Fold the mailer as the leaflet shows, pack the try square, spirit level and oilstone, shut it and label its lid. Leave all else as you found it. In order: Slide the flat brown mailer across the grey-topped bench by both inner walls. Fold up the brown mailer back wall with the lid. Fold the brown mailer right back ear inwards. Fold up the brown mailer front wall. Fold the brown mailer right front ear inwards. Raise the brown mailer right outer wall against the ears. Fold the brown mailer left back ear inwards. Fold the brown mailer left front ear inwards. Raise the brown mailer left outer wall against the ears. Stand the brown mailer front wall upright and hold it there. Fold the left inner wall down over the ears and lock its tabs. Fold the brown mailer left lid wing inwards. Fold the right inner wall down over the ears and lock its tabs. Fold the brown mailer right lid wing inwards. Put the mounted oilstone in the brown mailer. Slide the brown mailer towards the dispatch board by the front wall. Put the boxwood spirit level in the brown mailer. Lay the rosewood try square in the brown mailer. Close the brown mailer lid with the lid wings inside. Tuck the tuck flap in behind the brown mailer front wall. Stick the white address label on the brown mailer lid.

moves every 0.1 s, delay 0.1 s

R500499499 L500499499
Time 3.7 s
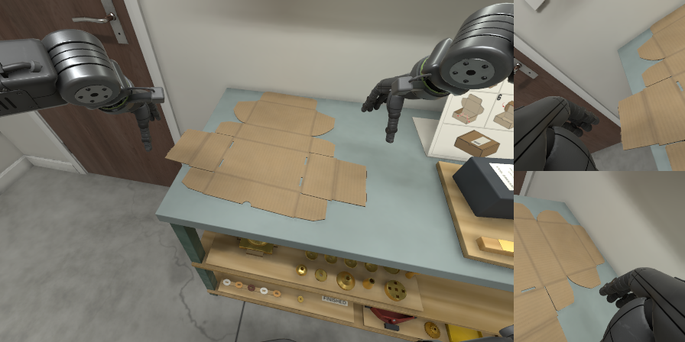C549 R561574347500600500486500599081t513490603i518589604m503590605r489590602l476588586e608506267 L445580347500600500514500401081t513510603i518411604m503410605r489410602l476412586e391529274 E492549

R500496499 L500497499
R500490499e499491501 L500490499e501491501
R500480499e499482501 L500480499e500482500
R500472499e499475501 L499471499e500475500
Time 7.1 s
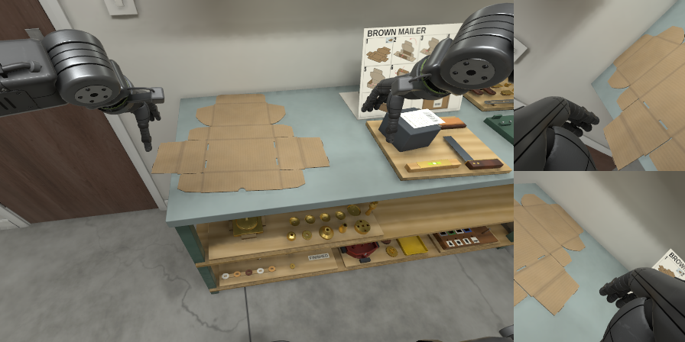C549 R561573347500600500486500599081t513490603i518589604m503590605r489590602l476588586e608506267 L445580347500600500514500401081t513510603i518411604m503410605r489410602l476412586e391529274 E492549

hold
Lt500503499i500496498m500498499
Lt500510495i500489494m500492496r500495498l500498499
Lt499516491i500484490m500488493r500488493l499492495
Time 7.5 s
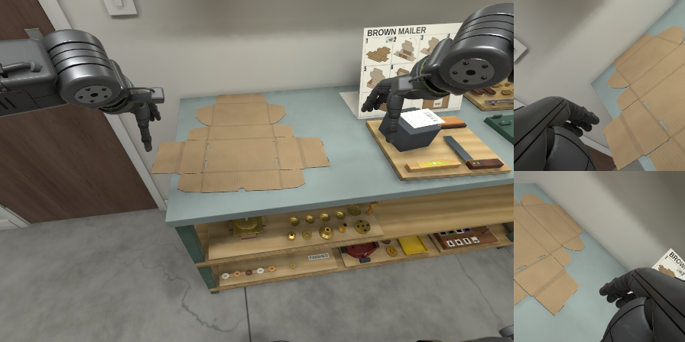C549 R561574347500600500486500599081t513490603i518589604m503590605r489590602l476588586e608506267 L445580347500600500514500401081t513514602i518409603m503408604r489409602l476412586e391529274 E492549

Lt499516488i500481487m500483488r500486491l499489491
Lt498511491i500486489r500485489l498485486
Lt499506494i500492492m500491493
Li500498497r500494495
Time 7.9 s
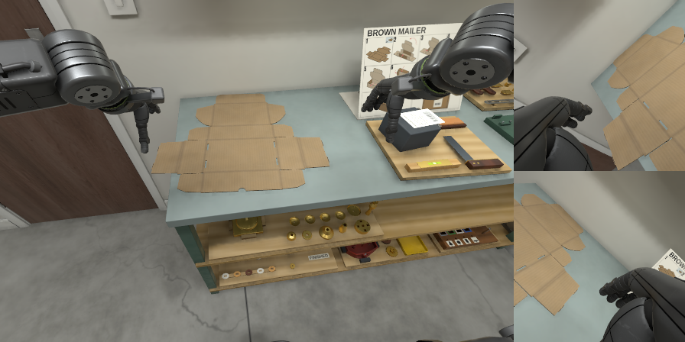C549 R561574347500600500486500599081t513490603i518589604m503590605r489590602l476588586e608506267 L445580347500600500514500401081t511530591i517391593m503391592r489391590l475397573e391529274 E492549

Li500498496l499497496
Lt502501499i500499497
L500498501i500499498l500499499
L501495510502502501500e504504507
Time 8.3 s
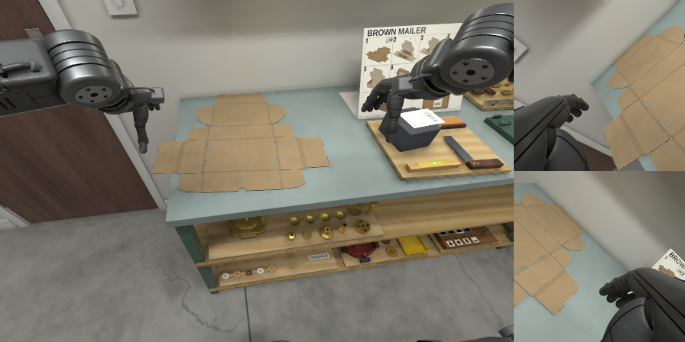C549 R561574347500600500486500599081t513490603i518589604m503590605r489590602l476588586e608506267 L445580347500600500514500401081t512531589i518390590m503389591r489389588l474395570e391529274 E492549

L503491525504504502500e508510514
L504487542506505503500e514518523
L503485557507506503500e520526530
L500489565507506502500e525536535
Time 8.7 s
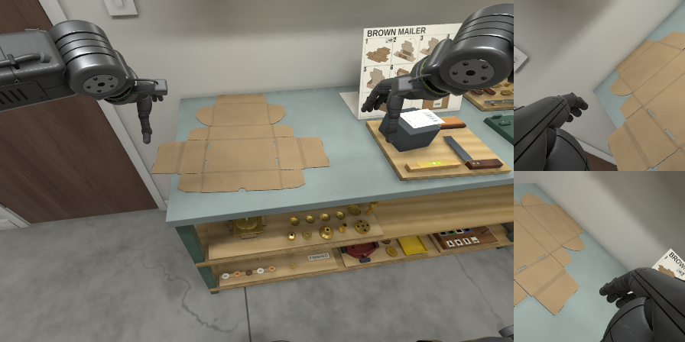C549 R561574347500600500486500599081t513490603i518589604m503590605r489590602l476588586e608506267 L446577357498600504509504401081t513531589i518390589m503389591r489389588l474394569e395533280 E492549

L494498568505505501500e528544534
L485514564502503500500e532551534
Re498498502 L477533555498501499500e533555528
L471553541494499499500e532557522
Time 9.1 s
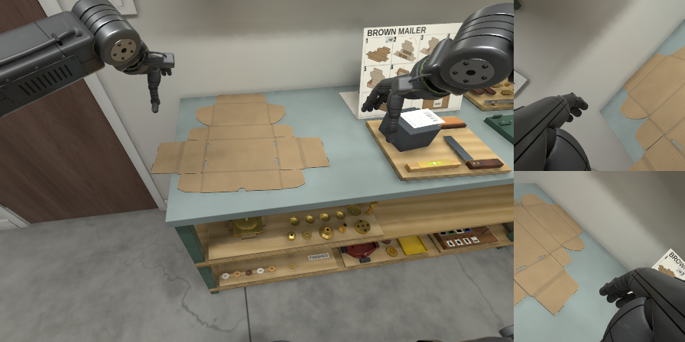C549 R561574347500600500486500599081t513490603i518589604m503590605r489590602l476588586e608505266 L443577380497600508504508400081t513531589i518390589m503389591r489389588l474394569e405549291 E492549

L470567526490498498500e530553515
L473570512489498498500e526547510
L479561503490499498500e520535505
L487543498493499499500e514524502
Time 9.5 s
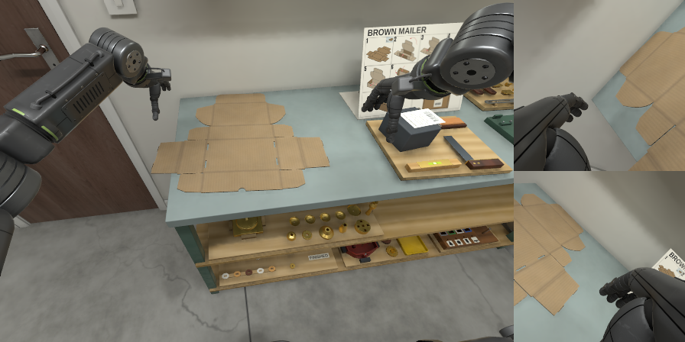C549 R561574347500600500486500599081t513490603i518589604m503590605r489590602l476588586e608505266 L434598388500600496505496400081t513531589i518390589m503389591r489389588l474394569e414564295 E492549

L493522497
hold
L499501498500500500500
hold
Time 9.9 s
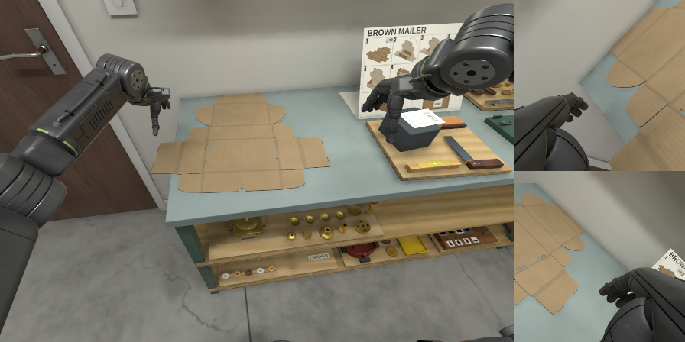C549 R561574347500600500486500599081t513490603i518589604m503590605r489590602l476588586e608505266 L432606388500600491506491401081t513531589i518390589m503389591r489389588l474394569e415568296 E492549

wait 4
L500498498
hold
hold
L499499498
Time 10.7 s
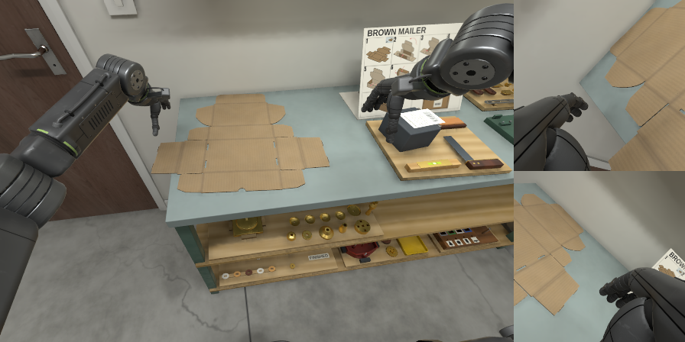C549 R561574347500600500486500599081t513490603i518589604m503590605r489590602l476588586e607505266 L432606388500600491505491401081t513531589i518390589m503389591r489389588l474394569e415568296 E492549

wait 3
Rt500499500i500502500
Rt500493497i500508496m500505498r500502499
Rt499487493i500511494m500512494r500508496l500504497
Rt500483489i500517489m500516490r500512493l499509493
Rt499486489i500516488m500515488r500518488l498515486
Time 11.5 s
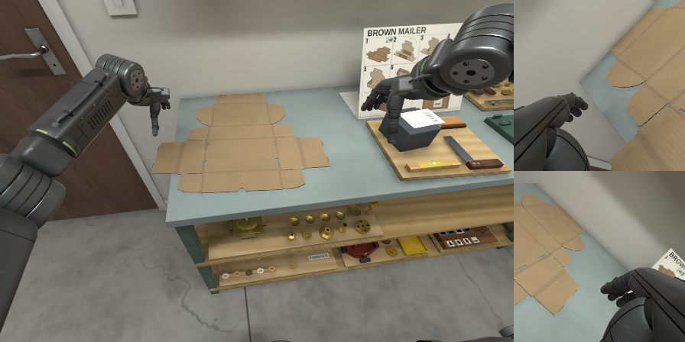C549 R561574347500600500486500599081t512477597i518598600m503600600r489597599l477590584e607505266 L432606388500600491505491401081t513531589i518390589m503389591r489389588l474394569e415568295 E492549

Rm500510491r500513490l498513488
Ri500507493r500508493
Ri500503496
Rt501499499l499503496
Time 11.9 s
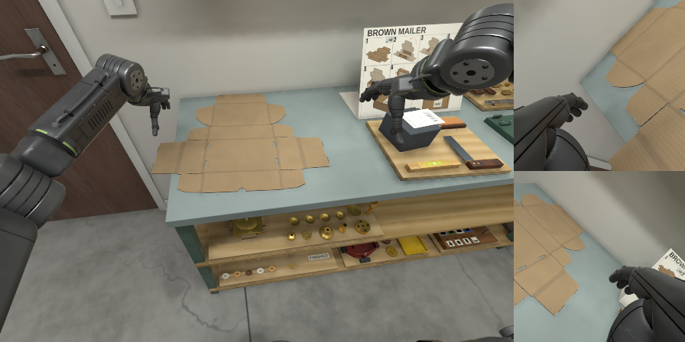C549 R561574347500600500486500599081t511469590i518610590m503610591r489610588l475602574e607505266 L432606388500600491505491401081t513531589i518390589m503389591r489389588l474394569e415568295 E492549

R501499499r500501499
R507497500501502501500l499503496
R517495502502506503500
R530492505503510505500
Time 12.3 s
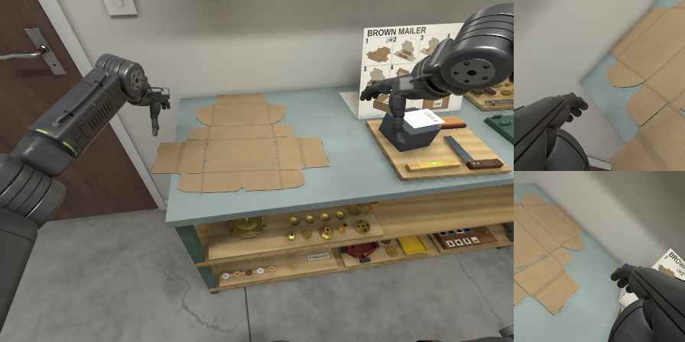C549 R563573347499600501489499599081t512469589i518610589m503610591r489611587l475603573e609506265 L432606388500600491505491401081t513531589i518390589m503389591r489389588l474394569e415568295 E492549

R543491506504514507500l499503496
R554493506504517509500
R562498505504520512500e528535476
R565506503503521514500e529545477
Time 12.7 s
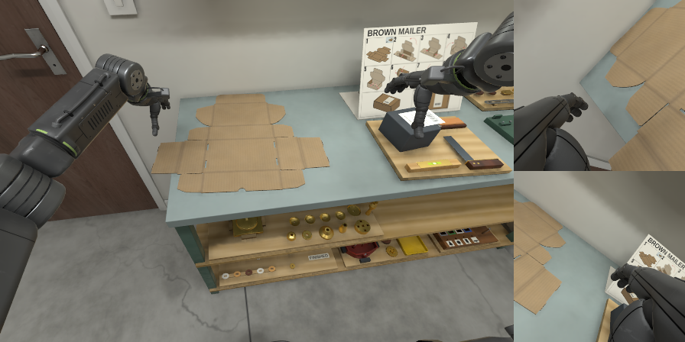C549 R579571350489599506507495600081t512469589i518610589m503610591r489611587l474604571e617515257 L432606388500600491505491401081t513531589i518390589m503389591r489389588l474394569e415568295 E492549

R562517503501521517500e528554481
R553529504499519519500e525562489
R538541508497516520500e520568499
R518551513495512521500e513571514
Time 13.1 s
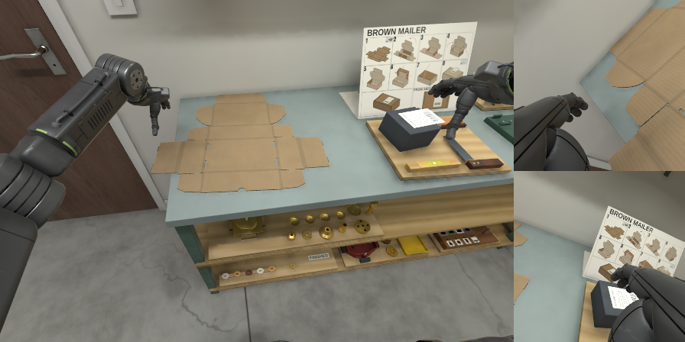C549 R596577352471595511528498596081t512469589i518610589m503610591r489611587l474604571e626534252 L432606388500600491505491401081t513531589i518390589m503389591r489389588l474394569e415567296 E492549

R494556521493507519500e504572527
R470556528492501517500e495568542 Le502501501
R449550534492495513500e485559555
R431538539492490508500e476544562
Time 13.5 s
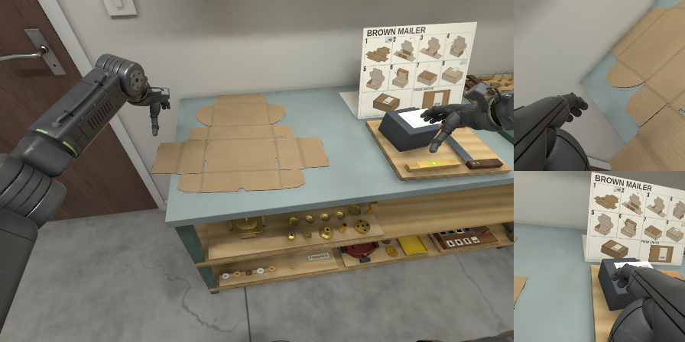C549 R591597361449586504533515593081t512469589i518610589m503610591r489611587l474605571e625557263 L432606388500600491506491401081t513531589i518390589m503389591r489389588l474394569e415568295 E492549

R420525540493487502500e467527570
R416514539495484496500l500501499e461511570
R418503535498482489500e456495569
R425494531501481483500e453483564
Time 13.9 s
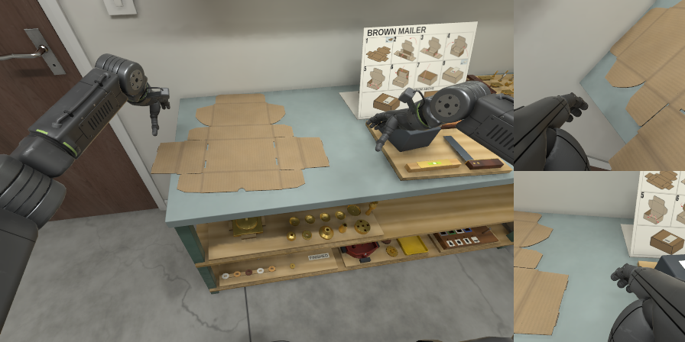C549 R567605372449585490519522596081t512469589i518610589m503610591r489611587l474605570e614563286 L432606388500600491506491401081t513531589i518390589m503389591r489389588l474394569e415568295 E492549

R436487527503482479500e454473554
R449481524505484477500e455467546
R461477521506486476500e458465536 Le502499501
R472475518507488477500e462466528 L500499498
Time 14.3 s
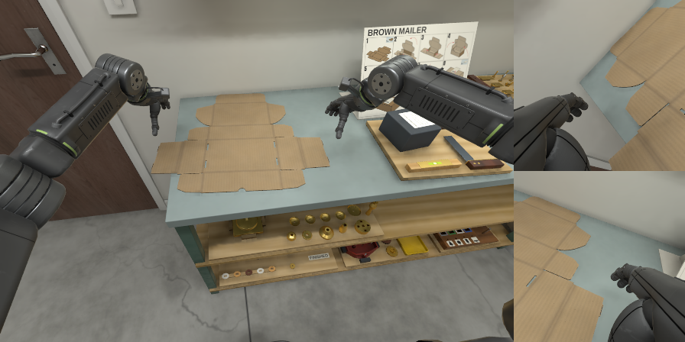C549 R546600382477596485501516599081t512469589i518610589m503610591r489611587l474605570e599553302 L432606388500600491505491401081t513531589i518390589m503389591r489389588l474394569e415568295 E492549

R481476514507491480500e468471521
R488479511506494484500e476477513
R493485507504496489500e483484508
Re489491505
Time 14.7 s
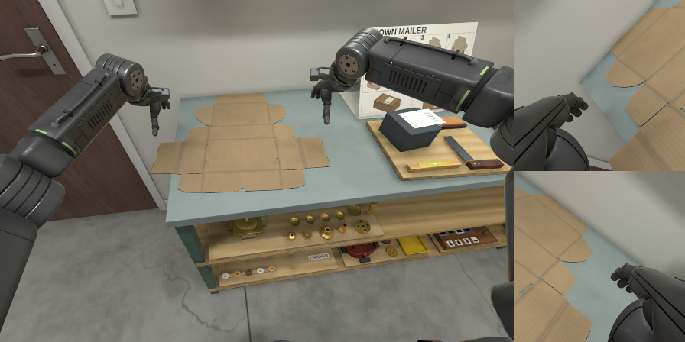C549 R542594387497599490495510599081t512469589i518610589m503610591r489611587l474605570e590544308 L432606388500600491505491401081t513531589i518390589m503389591r489389588l474394569e415568295 E492549

hold
R500498499
hold
hold
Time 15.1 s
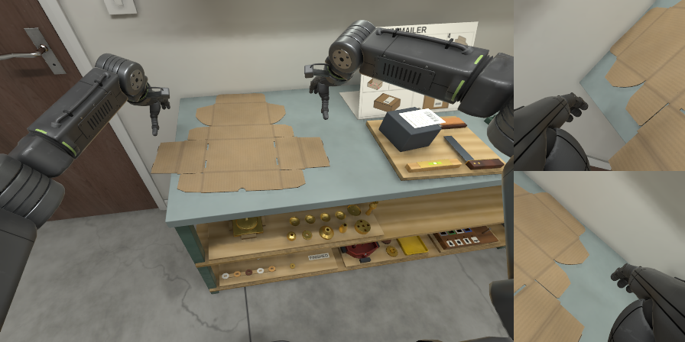C549 R541592388501600491494509599081t512469589i518610589m503610591r489611587l474605570e589543308 L432606388500600491505491401081t513531589i518390589m503389591r489389588l474394569e415568295 E492549

hold
hold
hold
R500499498
hold
hold
R499499498
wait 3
R500510501
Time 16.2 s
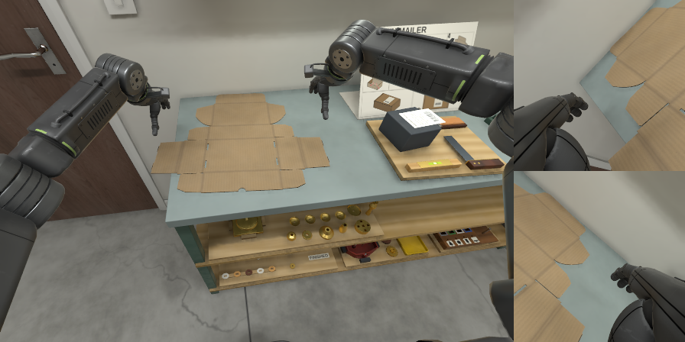C549 R541592387500600491494509599081t512469589i518610589m503610591r489611587l474605570e590543308 L432606388500600491505491401081t513531589i518390589m503389591r489389588l474394569e415568295 E492549

R500522504
R500536507
R499544510501500500500
R499547510
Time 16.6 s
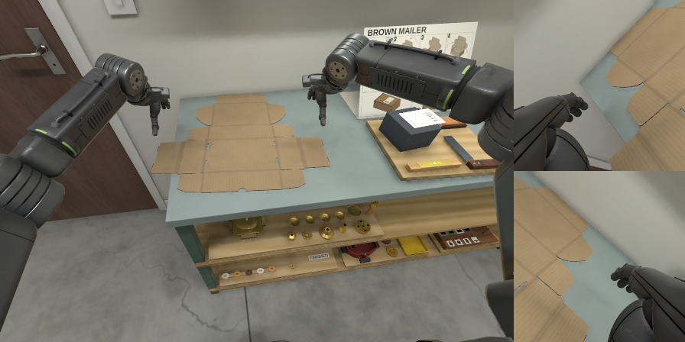C549 R541604390500600491494509599081t512469589i518610589m503610591r489611587l474605570e588548310 L432606388500600491505491401081t513531589i518390589m503389591r489389588l474394569e415568295 E492549

R500546510
R500538508e485518508
R500528506
R500516503
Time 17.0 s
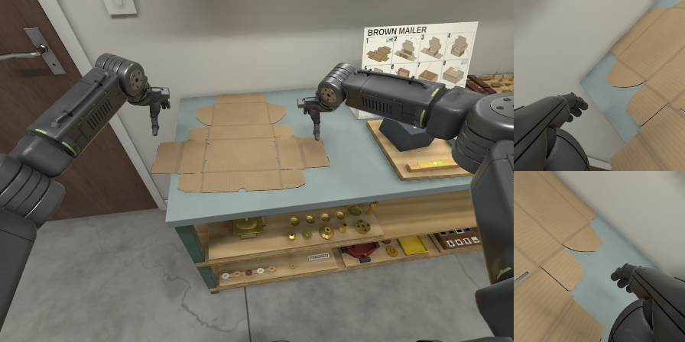C549 R541616393500600491494509599081t512469589i518610589m503610591r489611587l474605570e584554312 L432606387500600491505491401081t513531589i518390589m503389591r489389588l474394569e415567295 E492549

R499507500
hold
hold
hold
R501510498 L500511498
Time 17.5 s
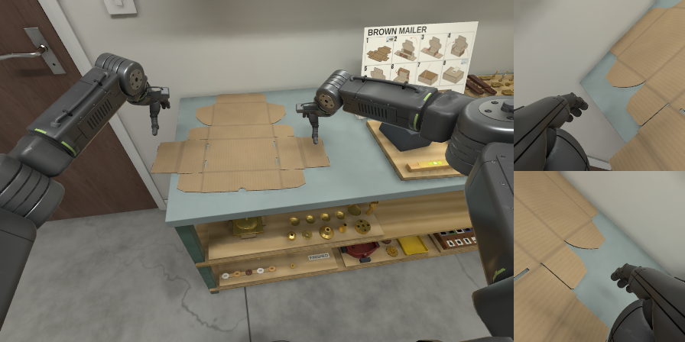C549 R541618394500600491494509599081t512469589i518610589m503610591r489611587l474605570e583555312 L432606388500600491505491401081t513531589i518390589m503389591r489389588l474394569e415567295 E492549

R501521497 L501524497
R501531496 L501540497
R501534496500501500500 L501548497
R501530496 L501550497
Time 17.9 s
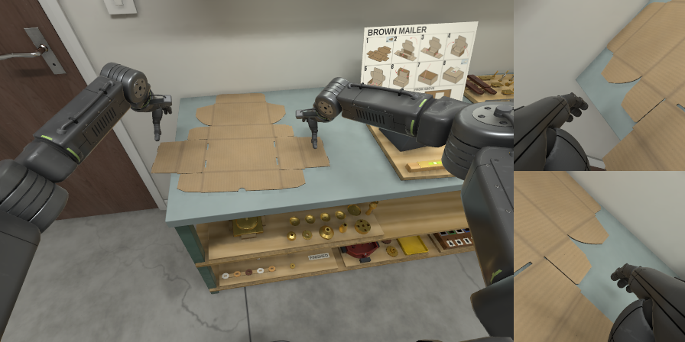C549 R541627393500600491494509599081t512469589i518610589m503610591r489611587l474605570e582559312 L432617387500600491505491401081t513531589i518390589m503389591r489389588l474394569e416573294 E492549

R501524496 L502547496
R500519496 L501539496
R500516497 L501530496
R500511497 L500523497
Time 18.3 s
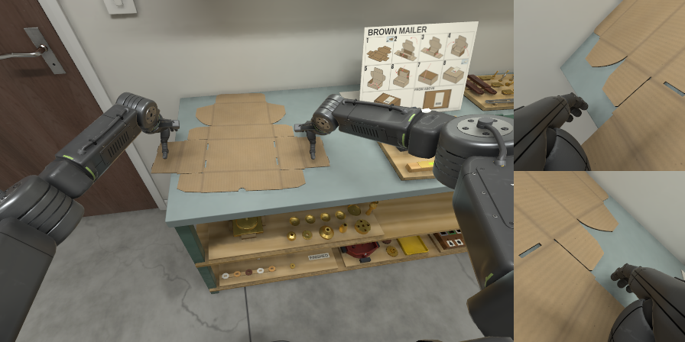C549 R541634392500600491495509600081t512469589i518610589m503610591r489611587l474605570e581563312 L432630387500600491505491401081t513531589i518390589m503389591r489389588l474394569e419579293 E492549

R500505497 L501519496
R501501493 L500512492
R502501488e506496498 L501505487
R503500484 L502502482
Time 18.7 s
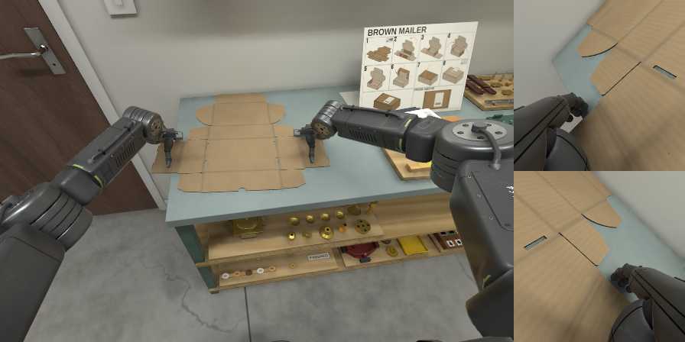C549 R542636391500600492495508600081t512469589i518610589m503613589r489611587l474605570e582564312 L433636385500600491505491401081t513531589i518390589m503387590r489389588l474394569e418582292 E492549

R504500480m500497502 L504500478m500503502e480505487
R507500474499498500500 L507500471500499499500m500504502e475506483
R510500467499497500500i500500501m500496503 L510500464499498499500
R513500460499497500500 L512500456499497499500m500504502
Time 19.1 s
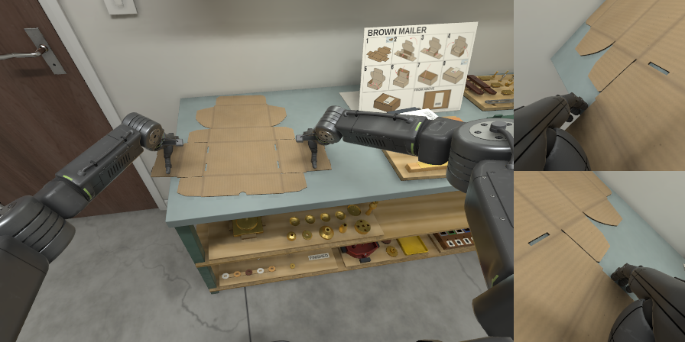C549 R543636385500600492494508600081t512469589i518610589m503613589r489611587l474605570e589562308 L434636378500600493506493400081t513531589i517390589m503388590r489389588l474394569e409584286 E492549

R515500455499497500500 L513500452499497500500
R516500453499497500500m500496503 L514500450499497500500m501504502
R516501453499496500500m500496503 L514500451
R516501453i500499500m500496502e530495474 L514501451498498500500
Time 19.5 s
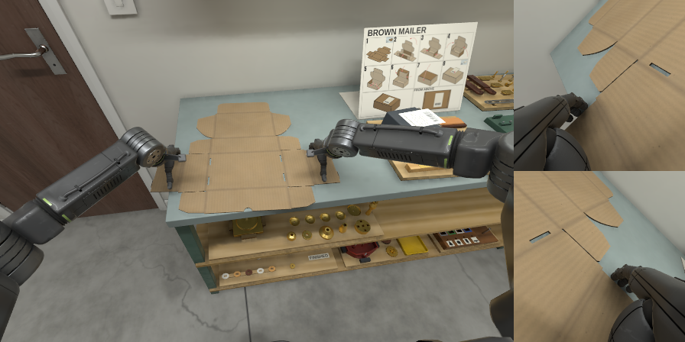C549 R548636370501600493490507599081t512469589i518611590m504612591r489611587l474605570e602561300 L439636363501600493510493401081t513531589i517390589m503390590r489389588l474394569e400588277 E492549

R516501453499497500500 L514501451498497500500m500503502
R514501458498497500500 L514501450
R511501465498497500500m500496502 L514500451499497499500e485499483
R507501478 L512500457e485492488
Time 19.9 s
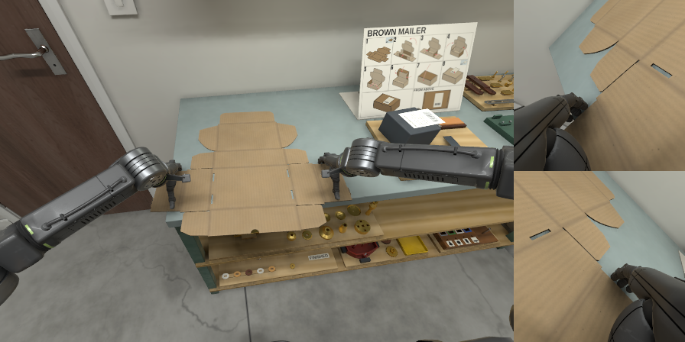C549 R553636356501600493487507599081t512469589i518610589m504611591r489611587l474605570e611560291 L444636347501600493513493401081t513531589i517390589m504389590r489389588l474394569e395590269 E492549

L510501465498498499500e488488494
L506501478498499500500e493491498
Rm499496502 L503501488
hold
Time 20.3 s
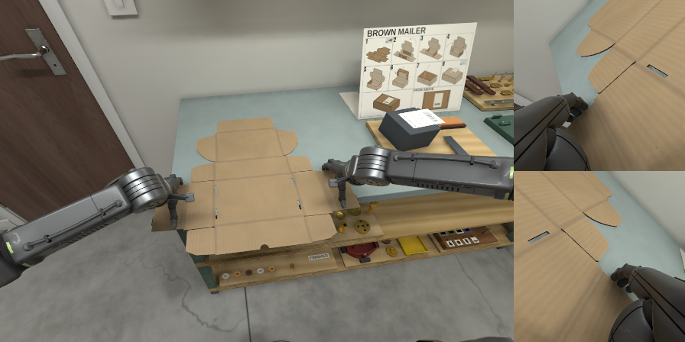C549 R555636352501600493486507599081t512469589i518610589m504611590r489611587l474605570e612560290 L447636337501600493515493401081t513531589i517390589m503389590r489389588l474394569e391587268 E492549

hold
hold
R500489502t500502502i500497503m500495504r500497503l501498503 L503489500m500504503e499489507
R499477505t500508507i500492507m500491508r500491507l502493508 L506478501499501500500e498479513
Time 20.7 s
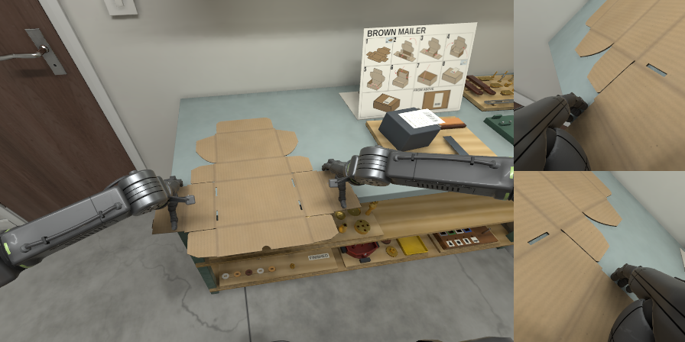C549 R555635352501600492486508599081t512470590i518609591m503608593r489610589l474604571e612559289 L448635336501600492514492401081t513531589i517390589m503391592r489389588l474394569e391586268 E492549

R498472510498503503500t500511509i500488509m500488509r500488509l502490511 L511476500502506502500m500502502e498475515
R497477513496507507500t500510507i500487509m500488508r500488509l502489510 L514483498504513505500m500498499e499482511
R497485515495511512500i500487508m500487508r500488508l501489509 L518492496507518507500m500497498e501491507
R496489515494513514500t500504502i500488506m500488505r500488506l500490507 L521497495507521507500
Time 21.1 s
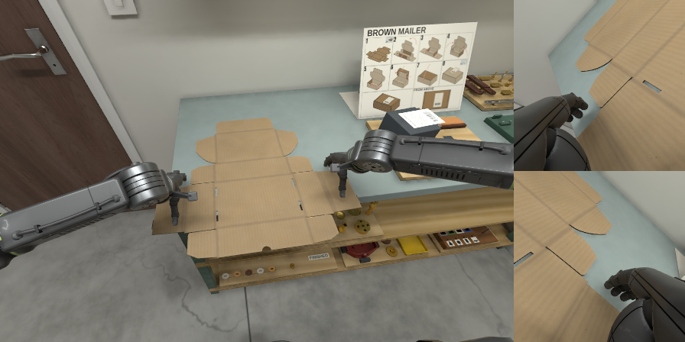C549 R553628357492599488493511599081t512481599i518593602m503593604r489594600l476591584e612557290 L452630336495600498500498400081t513531589i517390589m503390592r489389588l474394569e391579272 E492549

R496492516493515516500t500504502i500487504m500488503r500486503l500491506 L523499494508521507500
R496494516493515516500t500506503i500489502m500489501r500488501l500492504 L524500494508522508500
R496495517493515516500t500508504m500494500r500495500l500498501 L525500494508522508500
R496495517493515516500t500508503m500497500r500497500l500498501 L525500494508522508500
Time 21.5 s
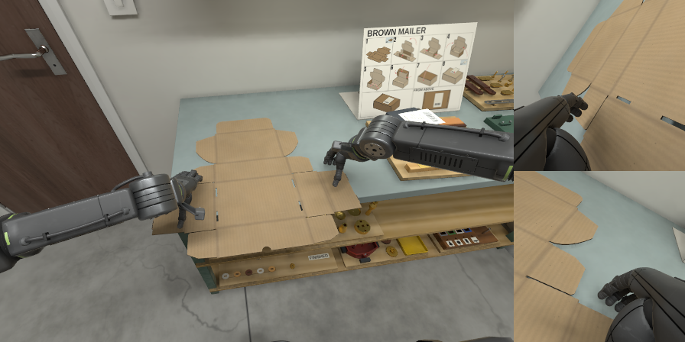C549 R551626363471594483507520598080t512488603i518581605m504581605r489582602l477581589e610557292 L460630335486599509474505403081t513531589i517390589m503389591r489389588l474394569e392580273 E492549

R496496518493515516500t500511502m500499500 L525501493508521507500
R496496518493515516500t500504501i500497501m500498500 L524501493508521507500
R495496517494515516500t500515503i500491501m500495500 L525501493508521507500
R495496517494515516500t500505501i500499500m500499500 L524501494508521508500
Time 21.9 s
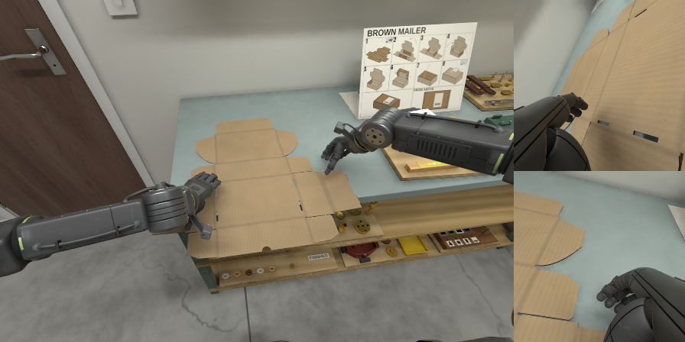C549 R549624369450585482520531593064t512500606i517575606m504578605r489580602l476581589e608559294 L469630333481596522451511414081t513531589i517390589m503389591r489389588l474394569e395581275 E492549

R496496516493515516500t500502500i500503500m500501500 L524501494508521508500
R496496517493515516500 L524501493508521508500
R495496516493515516500 L524501493508521507500
R495496517493516516500 L524501493508522507500
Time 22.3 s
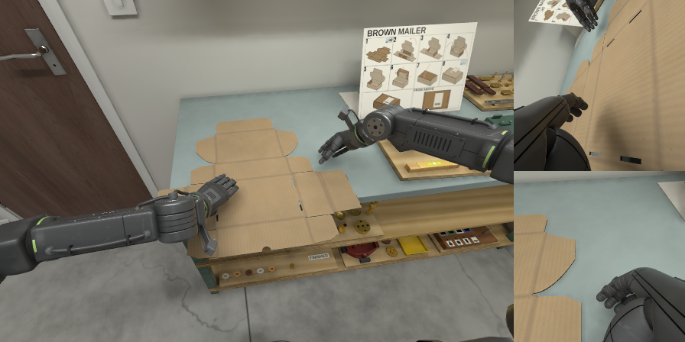C549 R547623375432572486528544585068t512499605i518580606m504579605r489580602l476581589e606561296 L477630332480591536430512430081t513531589i517390589m503389591r489389588l474394569e397582278 E492549

R495496516493516516500e491505508 L524501493508522507500
R495496516493515516500 L523501493508521508500
R495496516494515516500 L523501494508521508500
R494496516494515516500 L523501494508521508500
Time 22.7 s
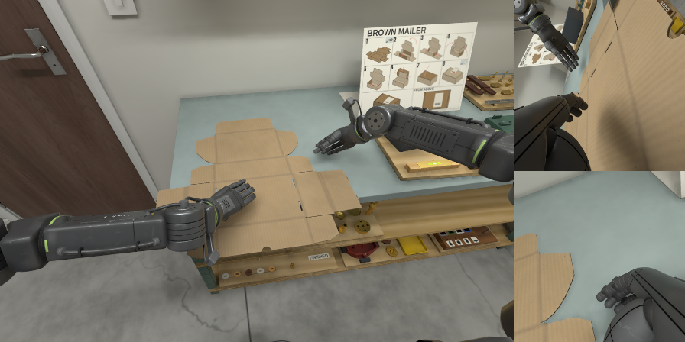C549 R545621380420559492533555577068t512499605i518580606m504580605r489580602l476581589e603563298 L484631330482586548415511448081t513531589i517390589m503389591r489389588l474394569e400581281 E492549

R495497516493515516500 L523501494508522507500
R494497516493515516500 L523501494508521507500
R494497515493515516500 L522501494507520507500
R495496514494514514500 L520501494506518507500
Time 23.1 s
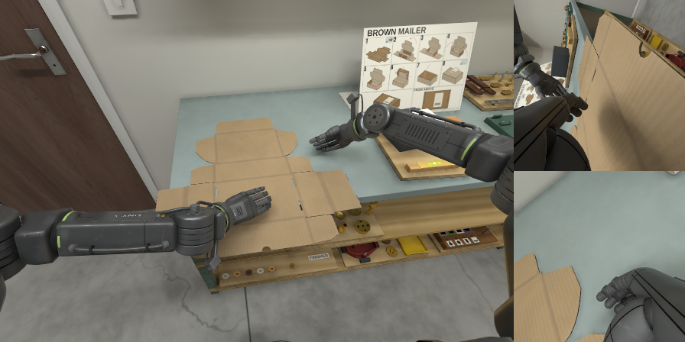C549 R543620386409542503534568566068t512499605i518580606m504580605r489580602l476581589e600566300 L493631329488579560404506472081t513531589i517390589m503389591r489389588l474394569e404580284 E492549

R496497509496510510500 L513501495504513505500
hold
hold
L500499499
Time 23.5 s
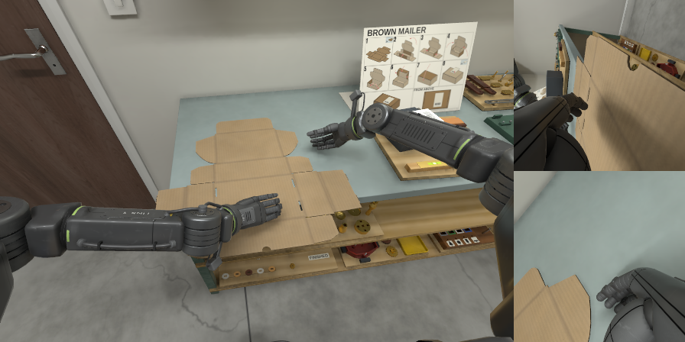C549 R542619389407534510533573560068t512499605i518580606m504580605r489580602l476581589e599568301 L496631328491577564401503483081t513531589i517390589m503389591r489389588l474394569e405579286 E492549

hold
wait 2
R498499497 L498507500
R497498496 L497513500
R497498496 L497516500
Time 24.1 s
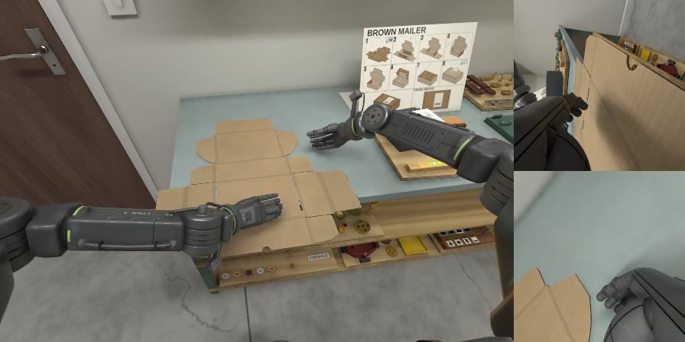C549 R542619389407534510533573560068t512499605i518580606m504580605r489580602l476581589e599568301 L496633329491577564401503483081t513531589i517390589m503389591r489389588l474394569e406580286 E492549

L498514499
L499512499
L499511498e502505499
L499508499t501500500e501503500
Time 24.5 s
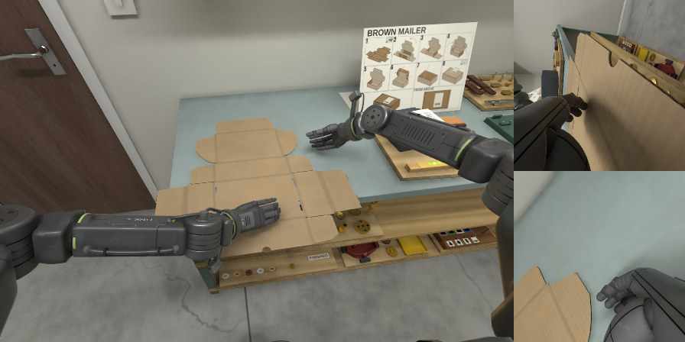C549 R542619389407534510533573560068t512499605i518580606m504580605r489580602l476581589e599567301 L496637328491577563402503483081t511531589i517390589m503389591r489389588l474394569e406583285 E492549

Le501501500
Li502500501
hold
Lt502500500
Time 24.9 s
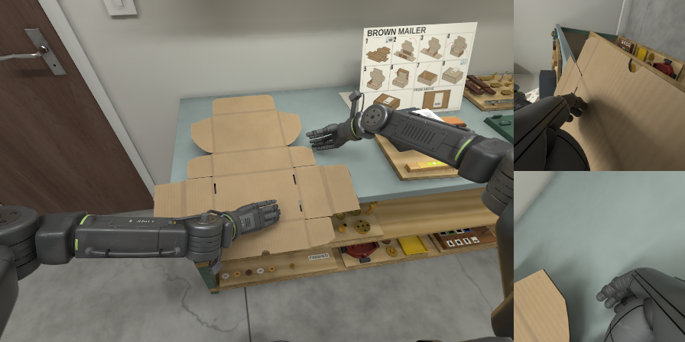C549 R542619389407534510533573560068t512499605i518580606m504580605r489580602l476581589e599567301 L496639329491577564402503483081t512531589i517389589m503389591r489389588l474394569e406583285 E492549

hold
R492499498500497502500
R480500496500492505500 Lt503499500
R472501494500488510500
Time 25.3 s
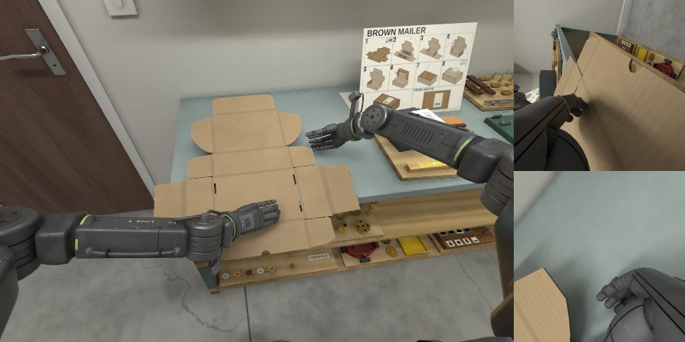C549 R538619388405531505527574562068t512499605i518580606m504580605r489580602l476581589e598569301 L495639329491577564401503483081t512531588i517389590m503389591r489389588l474394569e406583285 E492549

R472501495500486515500
R477501496500487518500
R480502497500488520500 Lt503500501i502501501
R480502497500489520500
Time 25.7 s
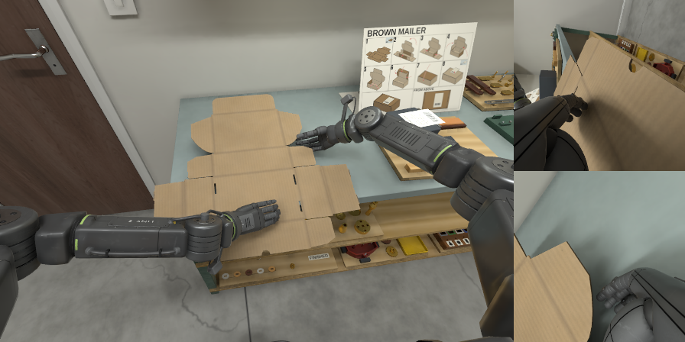C549 R530619386401511490502577563068t512499605i518580606m504580605r489580602l476581589e591577303 L496639329491577564401503483081t512531588i518389590m503389591r489389588l474394569e406583285 E492549

R480502497500489520500
R483501497500491516500 L499497499i501501500
R489500497500494510500 L499490500
L499484502i501501500
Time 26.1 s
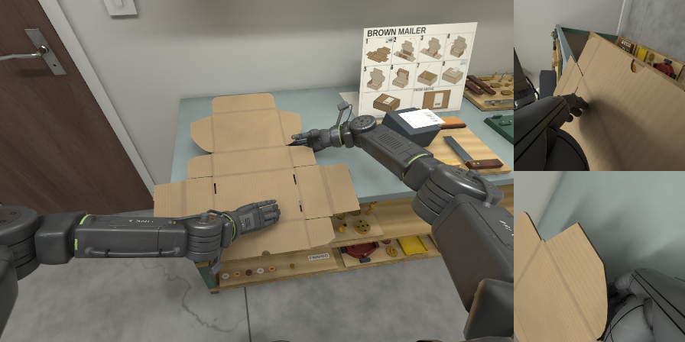C549 R525620385402495480483576563068t512499605i518580606m504580605r489580602l476581589e580583306 L496638328491577563401503483081t513531589i519390590m503389591r489389588l474394569e406582285 E492549

L498480504i500501500
Ri500500499 L497481510503500500500t499500500i499500500
L496485520506500500500t498500500i499499500
L495492527508500501500
